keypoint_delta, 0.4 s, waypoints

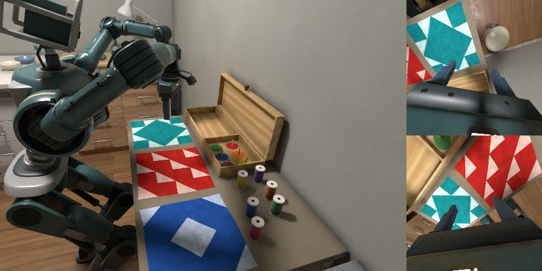R -102 374 803, 0 100 0, -23 0 -97, 82. L -168 351 1090, 0 100 0, 24 0 97, 82. Base. Camera 1354, 3 51 86, 100 -5 0

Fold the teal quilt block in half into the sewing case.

R484550522527500482473501522 L486557489526500479473499519 B500500500
